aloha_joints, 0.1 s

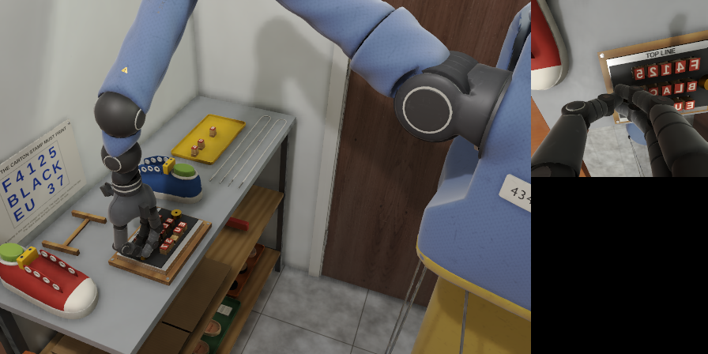R joints 0 117 -38 119 -45 8 -69, 417 -716 882, 1 1 -100, -100 -3 -1, 0, tips 0 -5 175, 15 1 175, -15 2 175. Torso joints 688. Base. Camera 856 -40 1670, -64 -47 -60, -61 80 2
[-0.002, 2.050, -0.657, 2.068, -0.781, 0.148, -1.202, 0.00, 0.000, -0.005, 0.175, 0.015, 0.001, 0.175, -0.015, 0.002, 0.175, 0.688, 0.000, 0.000, 0.000]

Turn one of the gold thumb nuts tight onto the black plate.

[0.014, 2.016, -0.661, 2.057, -0.816, 0.121, -0.938, 0.00, 0.000, 0.017, 0.162, 0.015, -0.013, 0.168, -0.015, -0.013, 0.168, 0.687, 0.000, 0.000, 0.000]
